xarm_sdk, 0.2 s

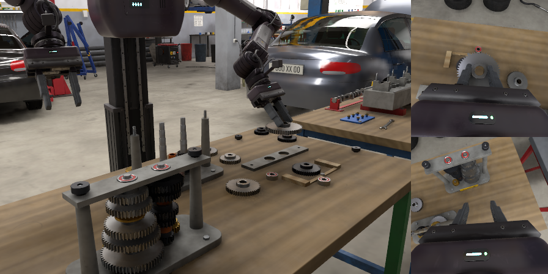R 456 -352 283, 57 0 -82, 0 -100 0, 50. L 491 252 161, 66 15 -73, 22 -97 0, 37. Base. Camera 1292 -513 439, -82 50 -29, 53 85 -1
right.set_servo_cartesian([456.1, -352.1, 282.7, 179.9, -34.5, -0.1])
right.set_gripper_position(385)
left.set_servo_cartesian([491.3, 251.7, 160.6, -179.8, -42.9, 12.8])
left.set_gripper_position(289)
base.move(0.0, 0.0, 0.0)

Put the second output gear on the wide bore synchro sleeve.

right.set_servo_cartesian([455.8, -352.3, 282.7, 179.8, -34.5, 0.0])
left.set_servo_cartesian([476.7, 202.8, 182.1, -180.4, -43.1, 13.6])
left.set_gripper_position(211)
base.move(-0.1, 0.1, 0.0)
